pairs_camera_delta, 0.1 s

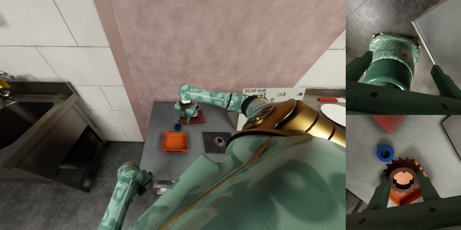R 68 29 719, 1 68 74, 89 34 -32, 48. L -150 357 558, 0 68 73, 73 -50 47, 110. Base. Camera 696, 0 -68 -73

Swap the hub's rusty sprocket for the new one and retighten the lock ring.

R: position x=-26 y=+46 z=-12 rotation rx=-0.5 ry=-2.7 rz=-2.9 grip=-10 | L: position x=+0 y=+0 z=+0 | base forward=+0 left=+0 turn_left=+0.0
